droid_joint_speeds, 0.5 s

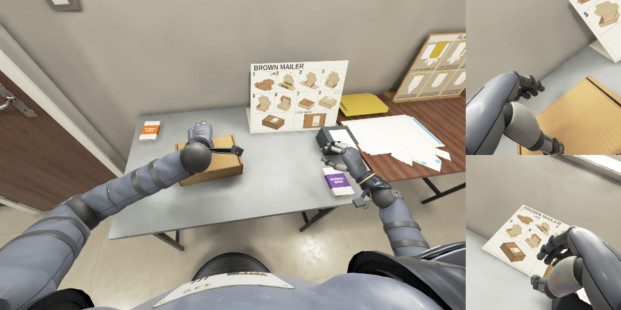R joints -22 32 22 96 135 -38 -91, 473 -393 96, 72 40 -57, 58 12 81, 26, tips 15 27 124, 21 67 125, 4 67 125, -13 68 121, -27 70 109. L joints 44 24 -67 117 -2 -89 68, 531 35 146, 34 -1 -94, -94 2 -34, 89, tips 15 6 124, 21 -98 126, 4 -98 125, -12 -99 121, -28 -98 105. Torso joints 726. Base. Head -6 54. Camera 123 -8 628, 59 -6 -81, -11 -99 0

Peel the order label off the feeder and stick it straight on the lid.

[-0.07, -0.28, 0.40, -0.02, -0.10, 0.33, -0.29, 0.74, 0.000, 0.000, 0.000, 0.000, 0.000, 0.000, 0.000, 0.000, 0.000, 0.000, 0.000, 0.000, 0.000, 0.000, 0.000, 0.00, 0.00, 0.00, 0.00, 0.00, 0.00, 0.00, 0.08, 0.000, 0.000, 0.000, 0.000, 0.000, 0.000, 0.000, 0.000, 0.000, 0.000, 0.000, 0.000, 0.000, 0.000, 0.000, 0.002, 0.000, 0.000, 0.000, 0.00, 0.00]
